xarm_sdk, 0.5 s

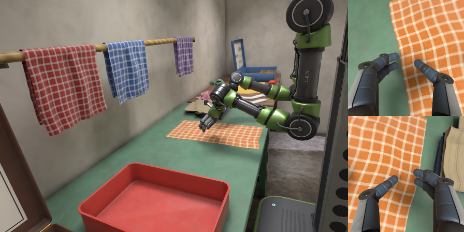R 495 -100 71, 53 -2 -85, 29 -94 20, 32, tips 0 -25 145, 12 24 146, -12 24 146. L 494 100 71, 53 2 -84, -28 -94 -20, 33, tips 0 26 145, 12 -24 146, -12 -24 146. Base. Camera 127 1087 521, 46 -82 -33, -89 -46 -10
right.set_servo_cartesian([494.5, -100.0, 71.2, 166.5, -29.6, 23.8])
right.set_gripper_position(218)
right.move_thumb(0.0, -25.3, 145.3)
right.move_index(11.5, 23.9, 146.2)
right.move_middle(-11.5, 24.3, 146.4)
left.set_servo_cartesian([494.3, 100.0, 71.5, -166.8, -29.8, -23.3])
left.set_gripper_position(223)
left.move_thumb(0.0, 26.0, 145.4)
left.move_index(11.5, -24.0, 146.4)
left.move_middle(-11.5, -24.4, 146.4)
base.move(0.0, 0.0, 0.0)

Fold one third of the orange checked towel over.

right.set_servo_cartesian([587.2, -98.9, 70.6, 177.1, -23.3, 5.8])
right.set_gripper_position(216)
right.move_thumb(0.0, -25.0, 145.3)
right.move_index(11.5, 24.0, 146.1)
left.set_servo_cartesian([585.7, 99.2, 70.5, -177.7, -23.2, -5.2])
left.move_thumb(0.0, 26.1, 145.4)
left.move_index(11.5, -23.9, 146.4)
left.move_middle(-11.5, -25.3, 146.7)
